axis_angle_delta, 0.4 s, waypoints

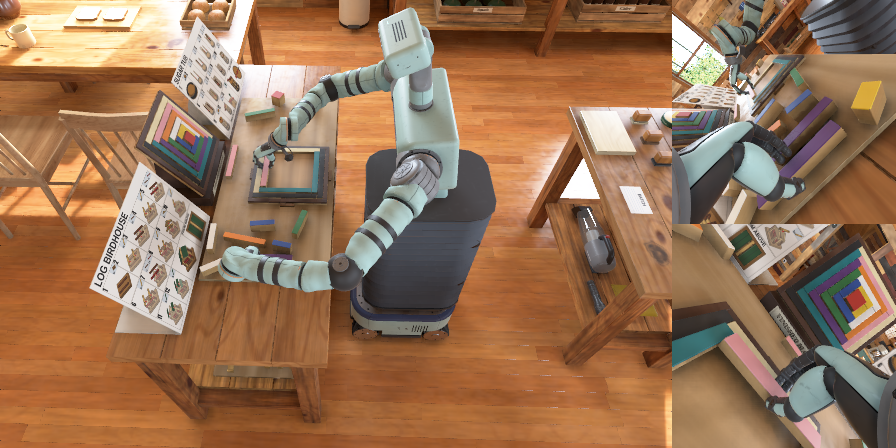R 544 -90 853, 2 -11 -99, 100 4 1, 14, tips 13 24 104, 17 51 105, 4 51 105. L 525 330 855, 0 0 -100, 0 100 0, 30, tips 12 -18 105, 17 -60 105, 3 -61 106. Base. Camera 256 1052 2048, 2 -60 -80, -100 -3 -1

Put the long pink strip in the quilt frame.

right position: 0.1 -0.2 -1.0; rotation: 0.26 -0.96 0.06 8.1; gripper: 0.0; thumb: 0.1 1.7 -0.5; index: 0.0 -1.0 -0.3; middle: 0.0 -0.7 -0.3
left position: 0.0 0.0 0.0; gripper: 3.1; thumb: 0.0 0.0 0.0; middle: 0.0 0.0 0.0
base: 0.0 0.0 0.0
